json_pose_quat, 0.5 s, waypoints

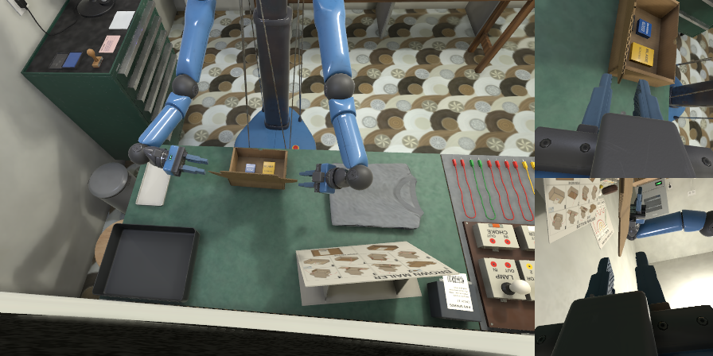R 679 -161 257, 8 99 -12, -99 9 10, 28. L 666 188 186, -24 -71 -67, -94 1 33, 28. Base. Camera 1107 158 1088, -43 -10 -90, -11 99 -6
{"right": {"position": [0.679, -0.161, 0.257], "rotation": [0.464, -0.481, 0.575, 0.473], "gripper": 0.028}, "left": {"position": [0.666, 0.188, 0.186], "rotation": [0.378, 0.687, -0.600, 0.158], "gripper": 0.028}, "base": [0.000, 0.000, 0.000]}

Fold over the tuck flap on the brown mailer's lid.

{"right": {"position": [0.689, -0.142, 0.252], "rotation": [0.410, -0.408, 0.578, 0.576]}, "left": {"position": [0.666, 0.189, 0.185], "rotation": [0.377, 0.688, -0.600, 0.158]}}
